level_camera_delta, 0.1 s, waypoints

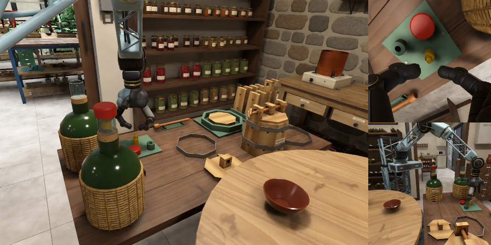R -179 435 815, 0 100 1, -99 0 17, 28, tips 0 -27 158, 30 125 157, 0 24 160, -30 125 157. Base. Camera 517, 2 44 90, 100 -5 0

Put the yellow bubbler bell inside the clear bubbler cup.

R500515499500500500496t500502498i500497503m500496498r500497503 B500500500
